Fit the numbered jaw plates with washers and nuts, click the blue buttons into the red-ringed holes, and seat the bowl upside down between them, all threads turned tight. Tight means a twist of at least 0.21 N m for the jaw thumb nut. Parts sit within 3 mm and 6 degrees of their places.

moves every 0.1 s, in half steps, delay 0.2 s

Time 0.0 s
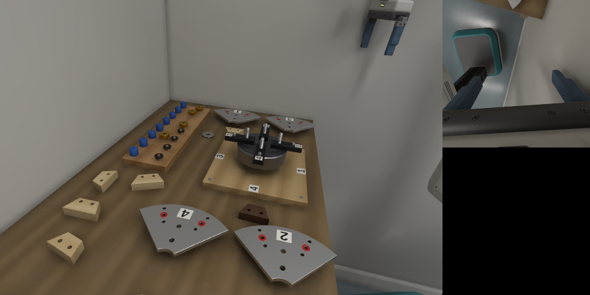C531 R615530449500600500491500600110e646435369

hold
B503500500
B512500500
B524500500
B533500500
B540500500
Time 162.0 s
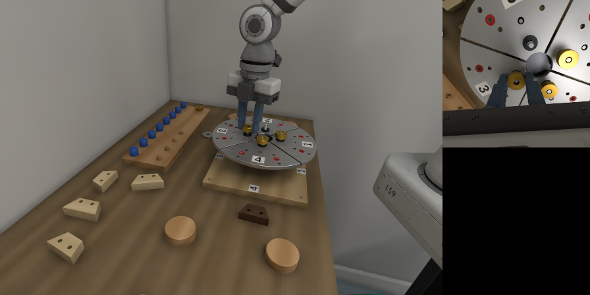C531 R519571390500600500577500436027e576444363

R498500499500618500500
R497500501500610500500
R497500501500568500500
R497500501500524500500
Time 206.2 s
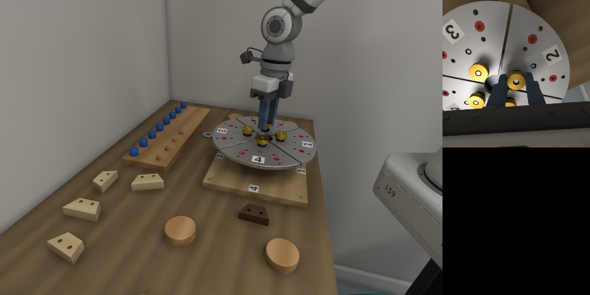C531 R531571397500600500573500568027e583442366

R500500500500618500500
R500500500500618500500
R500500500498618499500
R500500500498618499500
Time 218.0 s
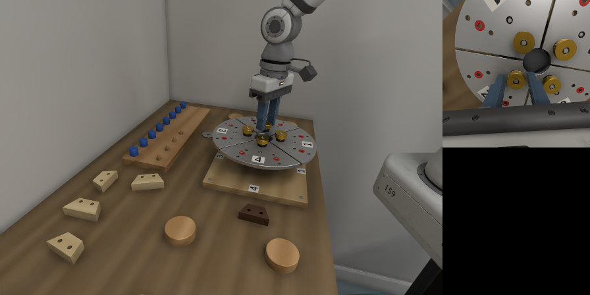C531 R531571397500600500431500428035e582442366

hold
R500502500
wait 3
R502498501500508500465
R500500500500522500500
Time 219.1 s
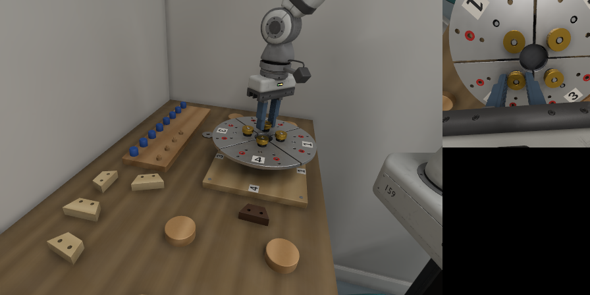C531 R531572397500600500411500453027e582442366

R500500500500618500500
R500500500498618499500
R500500500498618499500
R500500500501618498500
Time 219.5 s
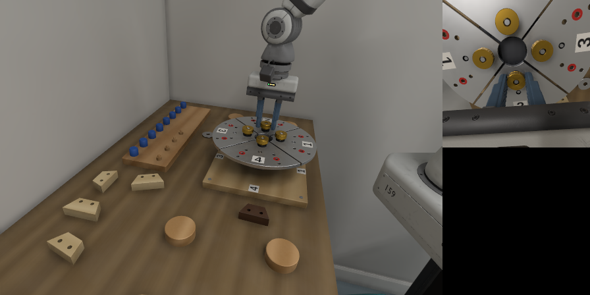C531 R531572397499600500408499539027e582442366

R500500500499616497500
R500500500498616499500
R500500500500618500500
R500500500500618500500
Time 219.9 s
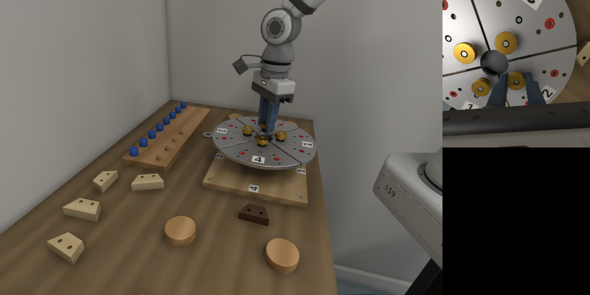C531 R531572397500600500472500596027e582442366

R500500500500618500500
R500500500500618500500
R500500500500618500500
R500500500500618500500
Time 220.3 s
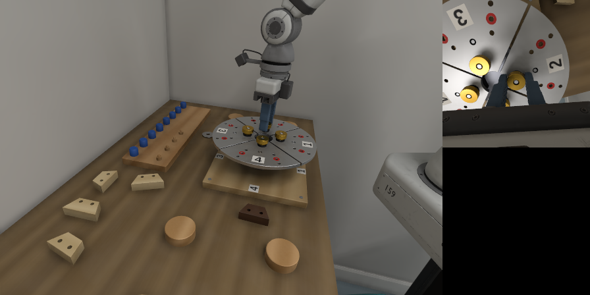C531 R531572397500600500557500582027e582442366

R500500500500618500500
R500500500500618500500
R500500500500618500500
R500500500500618500500
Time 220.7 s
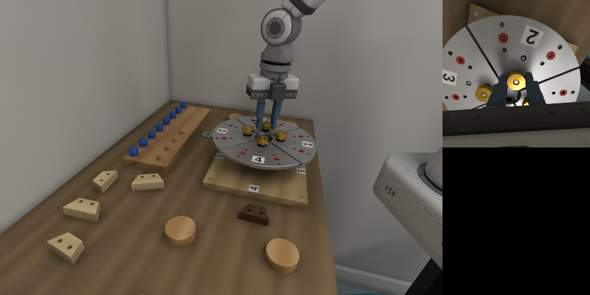C531 R531572397500600500600500508027e582442366

R500500500500616500500
R502500501500616500500
R502500501500618500500
R502500501498618499500
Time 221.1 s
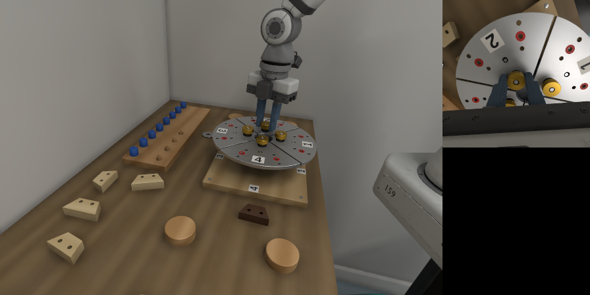C531 R531572397500600500569500428027e582442366

R502500501498618499500
R502500501500610500500
R500500500500568500500
R500500500500524500500
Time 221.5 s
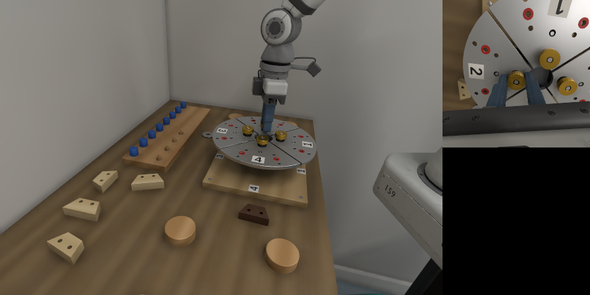C531 R531572397499600500488500401027e582442366

hold
hold
R500498500500494500510
R500498500500480500508
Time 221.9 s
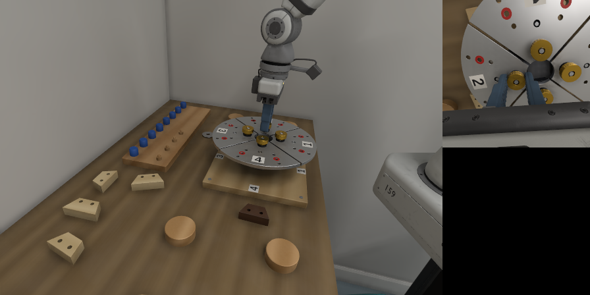C531 R531572397499600500468500405027e582442366

R500500500500440500500
R500500500500402500500
R500500500500386500500
R500500500500384500500
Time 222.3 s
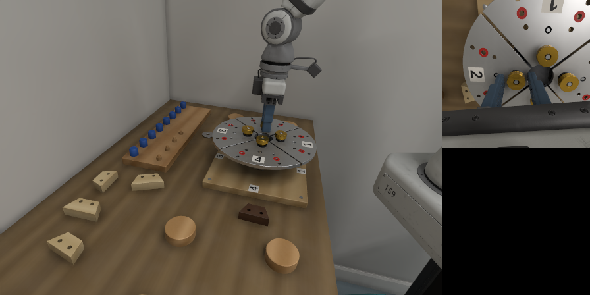C531 R531572397500600500499500400035e582442366

R502500501500382500500
R500500500500382500500
R500500500500384500500
R500500500500384500500
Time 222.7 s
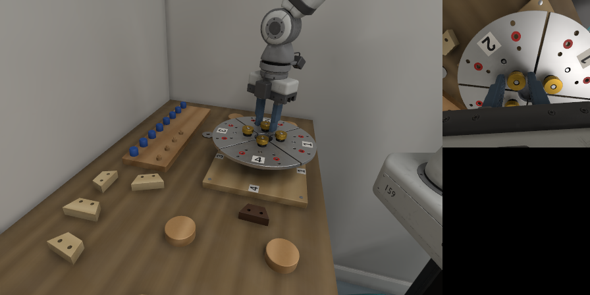C531 R531572397500600500577500436035e582442366

R500498500500382500500
R500498500500382500500
R501500498498382499500
R500500500498382499500
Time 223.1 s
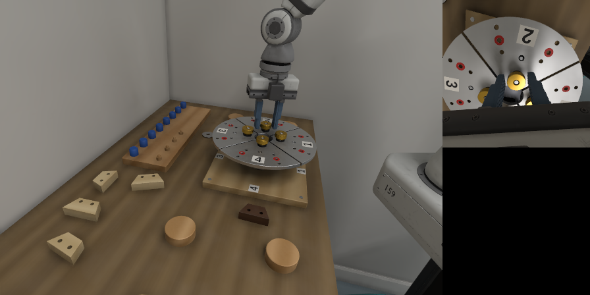C531 R531572397500600500598500519035e582442366

R500500500500382500500
R500500500499384502500
R500500500499384502500
R502500501500382500500
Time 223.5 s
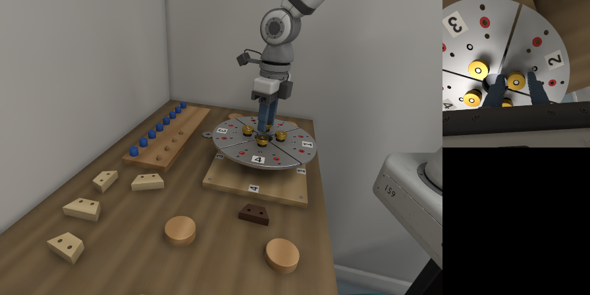C531 R531572397500600500547500588035e582442366

R502500501500382500500
R500498500500382500500
R500500500502382501500
R500500500501382503500
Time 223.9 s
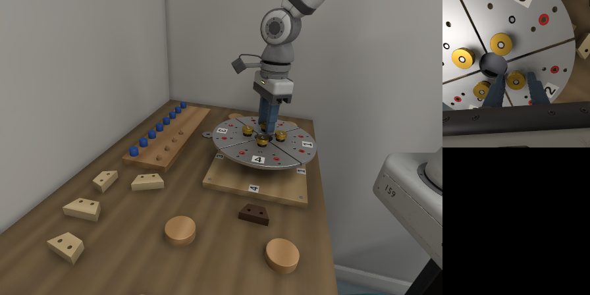C531 R531572397500600499461501592035e582442366

R500500500500384500500
R500500500500384500500
R500500500500382500500
R500498500500382500500
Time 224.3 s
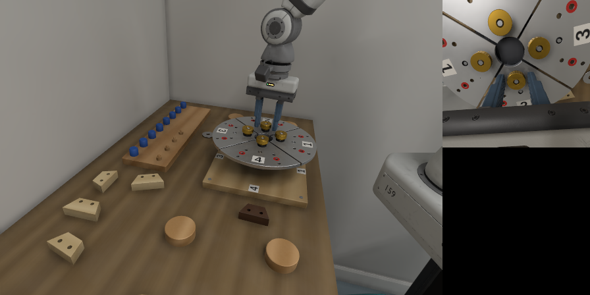C531 R531572397500600500404500528035e582442366

R500498500500382500500
R500500500499390502500
R500500500499432502500
R500500500500476500500
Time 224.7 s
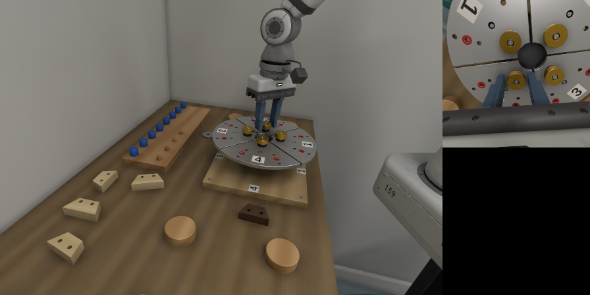C531 R531572397500600500418500443035e582442366

hold
hold
R500500500500508500465
R500500500500520500500
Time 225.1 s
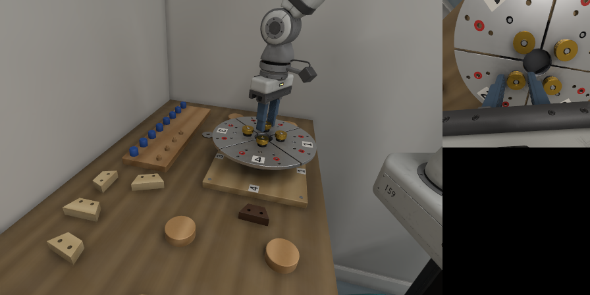C531 R531572397500600500431500428035e582442366

R500500500500554500500
R500500500500586500500
R500500500500600500500
R500500500500604500500
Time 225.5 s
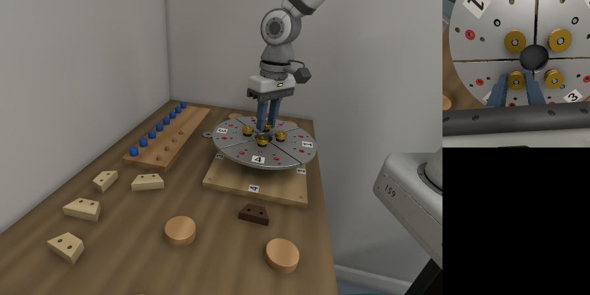C531 R531572397500600500413500451027e582442366

R500500500500604500500
R500500500500604500500
R500500500500604500500
R500500500498604499500
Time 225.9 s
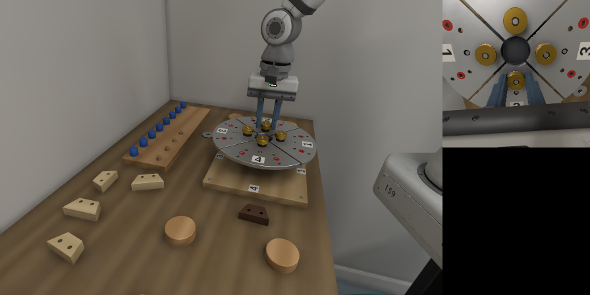C531 R531572397499600500407499536027e582442366

R500500500498604499500
R500500500499604497500
R500500500499604497500
R500500500498604499500
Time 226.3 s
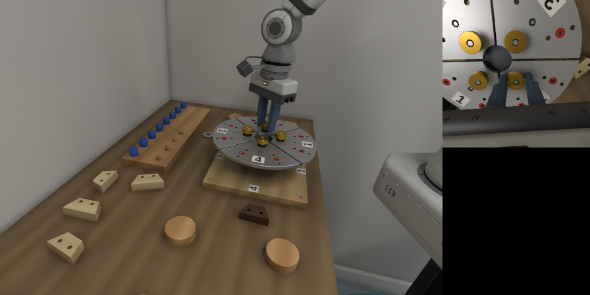C531 R531572397499600500451500587027e582442366

R500500500500604500500
R500500500500604500500
R500500500500604500500
R500500500500604500500
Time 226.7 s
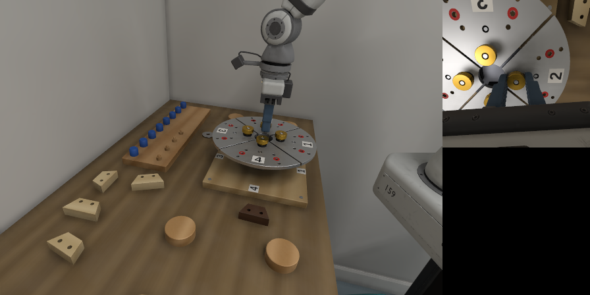C531 R531572397500600500536500593027e582442366

R500500500500604500500
R500500500500604500500
R500500500500604500500
R500500500500604500500
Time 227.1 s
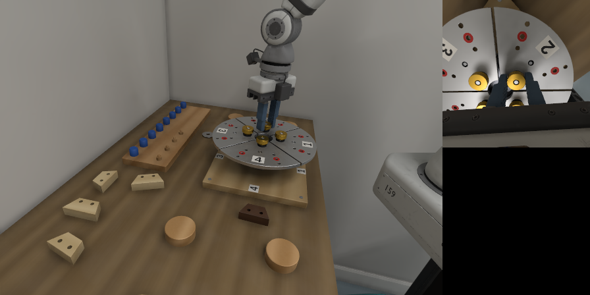C531 R531572397500600500587500549027e582442366

R500500500498604499500
R500500500498604499500
R502500501500604500500
R502500501501600498500
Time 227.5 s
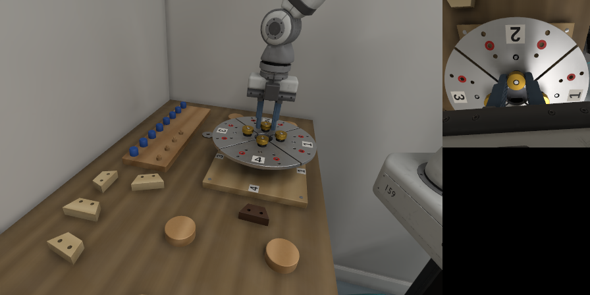C531 R531572397500600500596500473027e582442366

R502500501501586498500
R500500500500570500500
R500500500500554500500
R500500500500542500500
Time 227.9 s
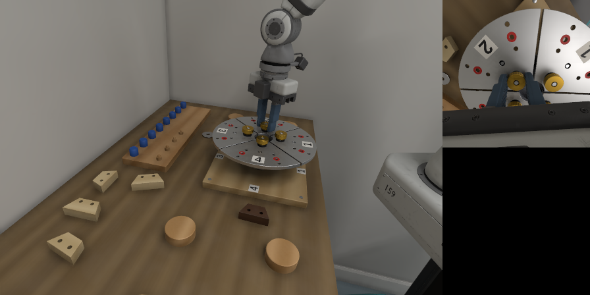C531 R531572397500600500558500418026e582442366

R500500500500526500500
R500500500500514500500
R500500500500508500500
R500500500500506500500
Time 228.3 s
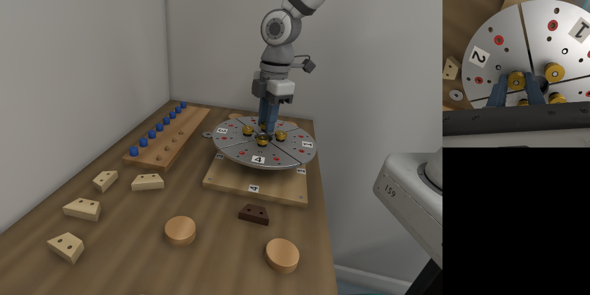C531 R531572397500600500536500407027e582442366

R500500500500506500500
R500500500500508500500
hold
hold
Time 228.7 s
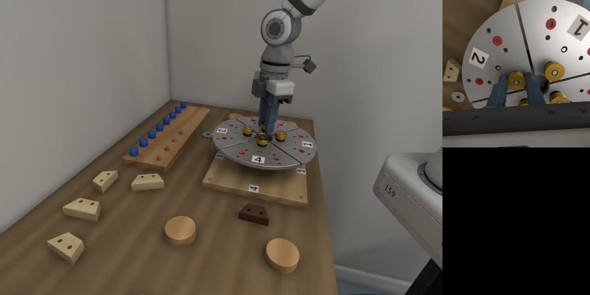C531 R531572397500600500533500406027e582442366

R500500500500502500511
hold
hold
hold
R500496500
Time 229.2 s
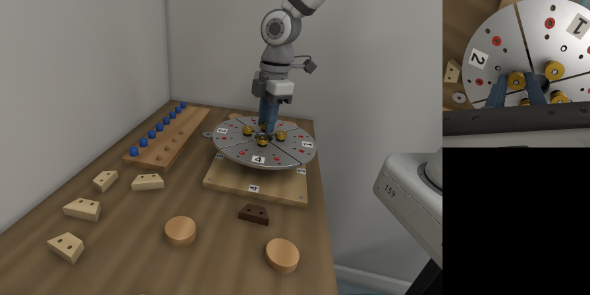C531 R531572397500600500532500405034e582442366

R500482500
R496466502500496500494
R480464509500480500500
R462472516500460500500
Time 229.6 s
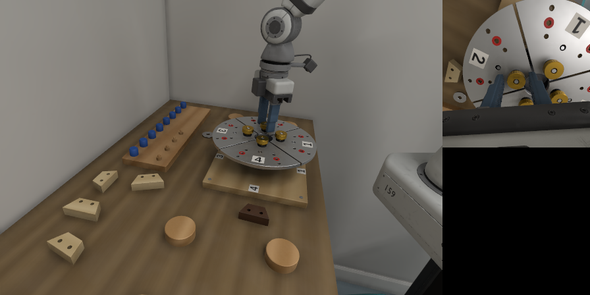C531 R531571397500600500531500405038e583442366

R439488526500440500500
R421498533500424500500
R414504536500416500500
R413506538500412500500
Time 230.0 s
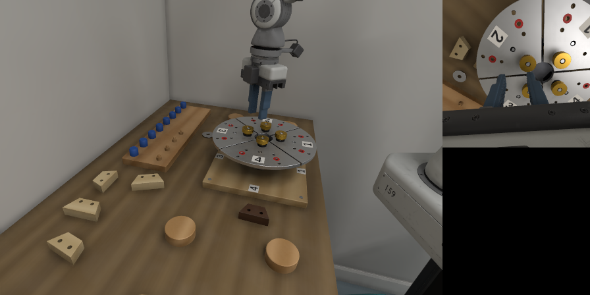C531 R523565400500600500556500417032e581442366

R414508536499410502500
R412512535499412502500
R411518537500412500500
R411522537502412501500
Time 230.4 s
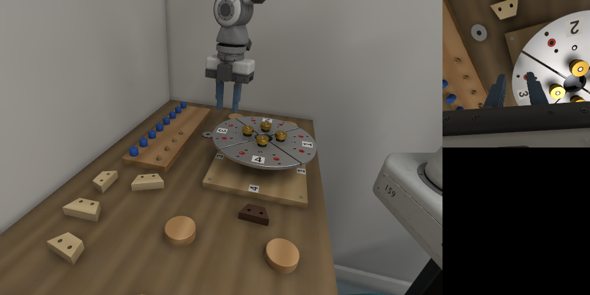C531 R504566408500600500595500469032e568451372

R413524538501412503500
R414526536499412502500
R413528538500410500500
R411530537502412501500
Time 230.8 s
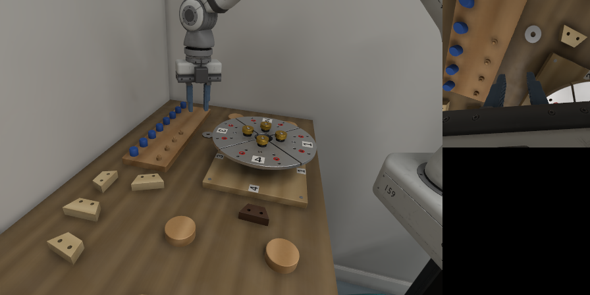C531 R484570416500600500594500535032e555464378

R415528534501416503500
R424526531499422502500
R443530524499442502500
R464534516501464503500
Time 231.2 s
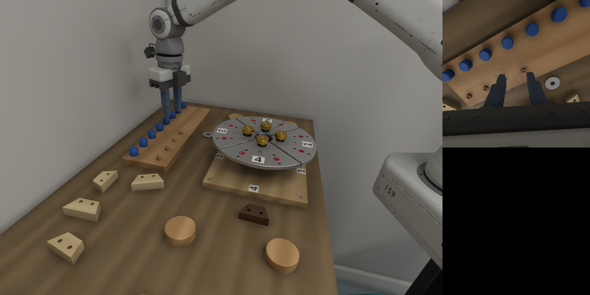C531 R465577424500600500553500585032e542484384

R483526508502482501500
R496516502
R500508500
hold
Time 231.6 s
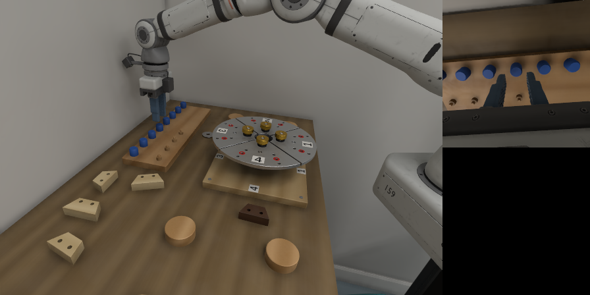C531 R457583427500600500524500597032e536499386

R500500500
hold
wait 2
R500512500
R500524500
